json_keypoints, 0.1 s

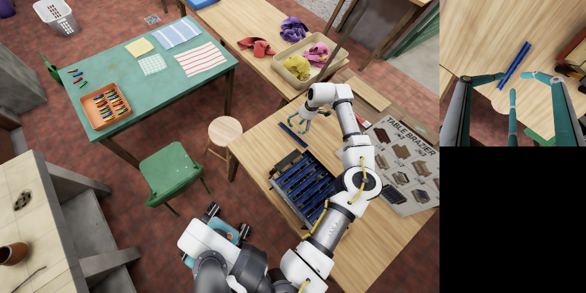R 745 -57 118, 11 -4 -99, -96 25 -11, 41, tips 0 -27 199, 24 14 199, -23 13 199. Base. Camera 104 27 972, 34 22 -91, 53 -85 0
{"arm": {"points": [731.6, -52.9, 237.7, 773.9, -65.0, 121.9, 715.2, -49.7, 115.0], "thumb": [0.0, -26.7, 199.2], "index": [23.5, 13.6, 199.2], "middle": [-23.2, 13.4, 199.3]}, "base": [0.0, 0.0, 0.000]}

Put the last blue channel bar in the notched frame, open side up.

{"arm": {"points": [743.4, -42.9, 183.1, 786.2, -56.5, 67.8, 728.7, -38.0, 60.3], "thumb": [0.0, -26.6, 199.3], "index": [24.0, 13.4, 199.1], "middle": [-23.2, 13.6, 199.2]}, "base": [0.1, 0.0, 0.000]}
